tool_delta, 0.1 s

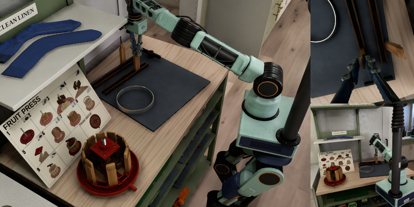R -94 969 1417, 0 100 0, -76 0 65, 19. Base. Camera 1108, 0 68 73, 100 0 0

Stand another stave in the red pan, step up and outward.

R500500500500500500481 B500500500
